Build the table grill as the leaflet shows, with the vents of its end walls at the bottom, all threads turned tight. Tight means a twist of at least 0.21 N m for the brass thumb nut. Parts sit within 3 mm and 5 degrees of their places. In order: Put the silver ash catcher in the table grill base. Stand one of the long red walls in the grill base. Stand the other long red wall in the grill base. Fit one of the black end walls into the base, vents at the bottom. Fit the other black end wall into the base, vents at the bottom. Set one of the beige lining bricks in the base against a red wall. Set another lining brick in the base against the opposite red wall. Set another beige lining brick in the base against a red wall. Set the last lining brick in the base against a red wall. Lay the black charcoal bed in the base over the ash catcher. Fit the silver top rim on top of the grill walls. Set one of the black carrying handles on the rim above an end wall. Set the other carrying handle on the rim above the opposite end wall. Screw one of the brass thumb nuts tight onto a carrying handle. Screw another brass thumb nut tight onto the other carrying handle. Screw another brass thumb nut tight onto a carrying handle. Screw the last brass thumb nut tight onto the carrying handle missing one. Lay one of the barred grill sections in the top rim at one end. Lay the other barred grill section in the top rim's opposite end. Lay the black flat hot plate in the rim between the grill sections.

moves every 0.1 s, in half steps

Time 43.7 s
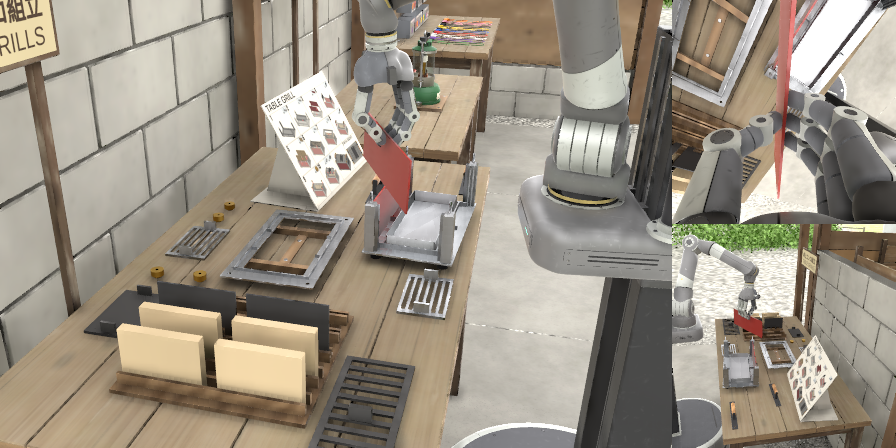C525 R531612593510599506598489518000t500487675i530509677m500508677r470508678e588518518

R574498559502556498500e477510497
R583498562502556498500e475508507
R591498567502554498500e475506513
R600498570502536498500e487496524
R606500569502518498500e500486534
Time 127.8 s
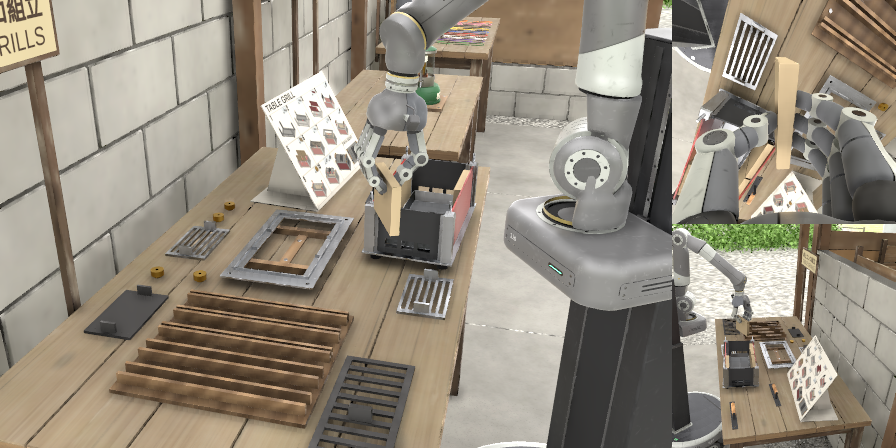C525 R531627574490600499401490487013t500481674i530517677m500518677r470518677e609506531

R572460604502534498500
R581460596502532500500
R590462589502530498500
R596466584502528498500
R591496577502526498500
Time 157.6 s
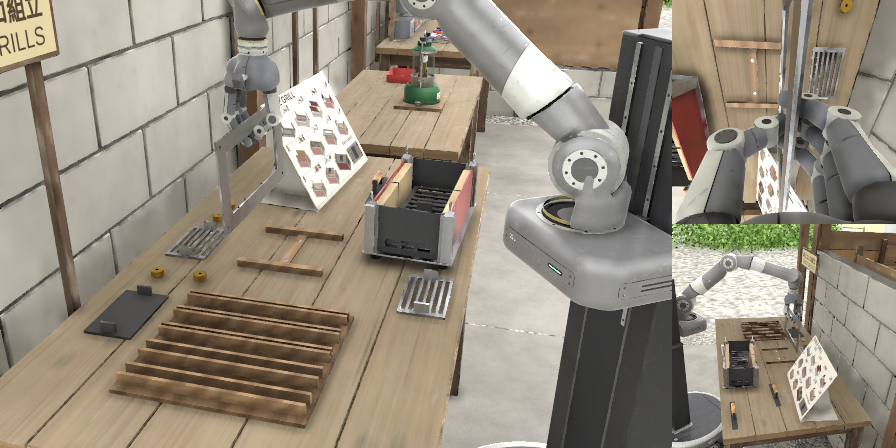C525 R460617614496600501404496527000t500496671i530501675m500511679r470500675e545537560

R514388502500502500500t500518490i500492496r500492496
R534398510m500480491
R562426524500502500500
R587458535500502500500m500479491
R602482539500502500500
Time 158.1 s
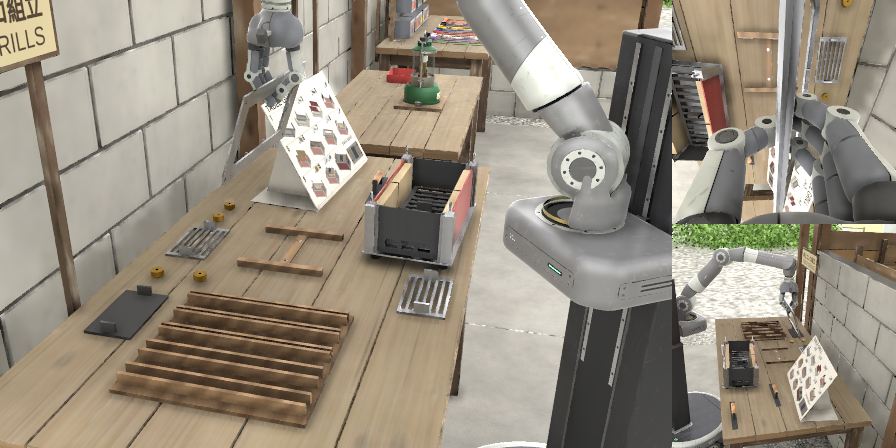C525 R475599620496600501404495528000t500496672i530499674m500511680r470499675e554529559

R604492539500502500500
R602498537500504500500
R602498537
R602494539500502498500
R600494540500502498500r500493497
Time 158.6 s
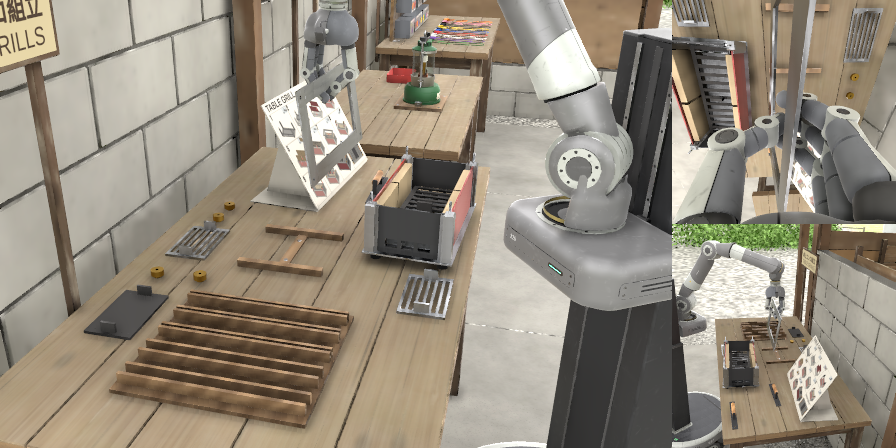C525 R503600631496600501405496531000t500496672i530499674m500511680r470498674e570519558

R598496538t500519489i500493496
R598496538500502500500
R589498533
R576504528
R555512519
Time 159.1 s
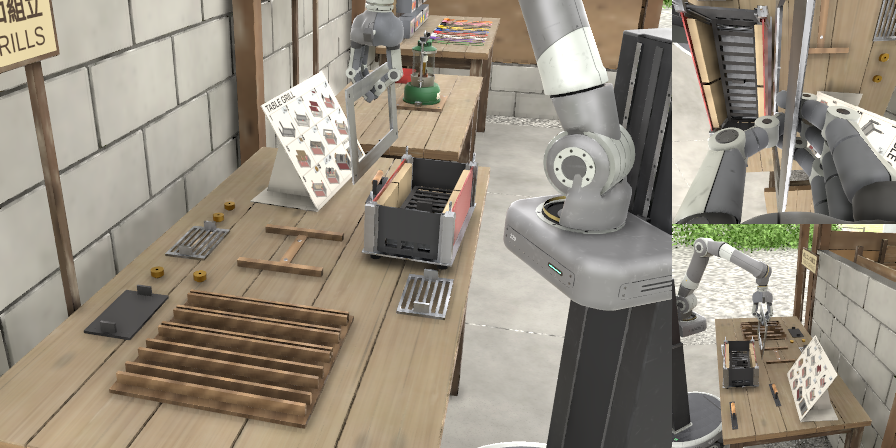C525 R526603641496600501405495532000t500496672i530499674m500511680r470498675e580515557

R532516510
R513508504
R502498500
hold
hold
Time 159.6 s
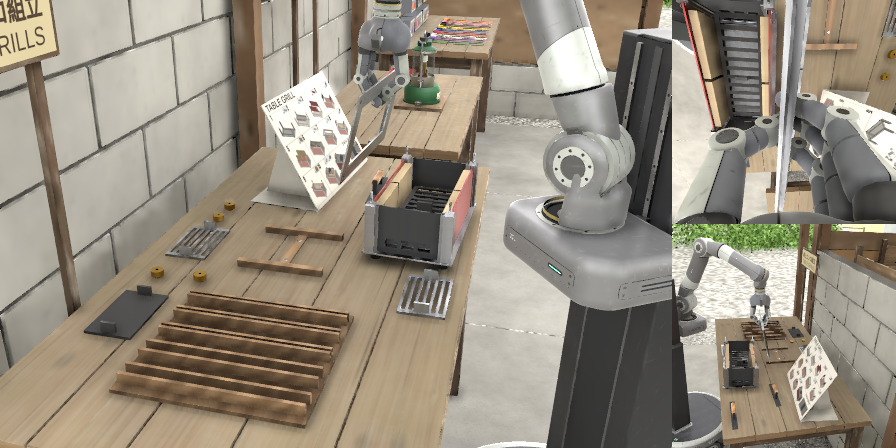C525 R529606642496600501405496532000t500496672i530499674m500512680r470498675e581515558

R511514494500502500500
R525536491
R548532482
R569516475
R579514472i500494497r500492496
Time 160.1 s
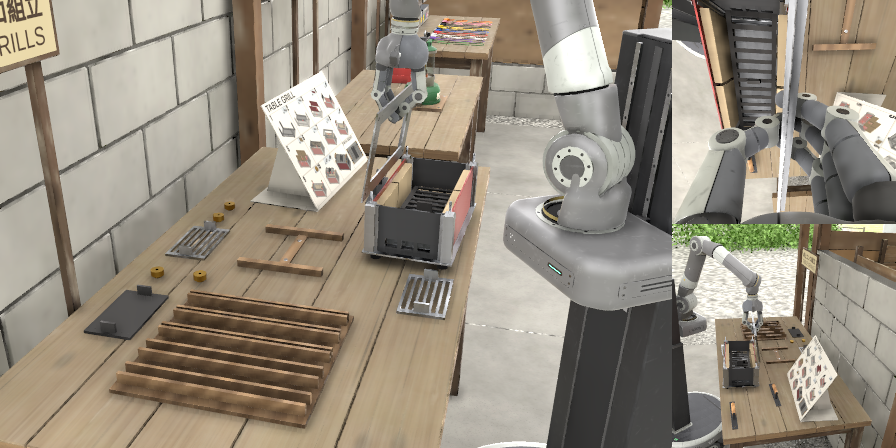C525 R541614638496600501406496533000t500496672i530498674m500512680r470498675e586512555

R579522472r500493496
R571534475
R567540475r500494497
R565546475i500495498m500478490
R564550478r500494497
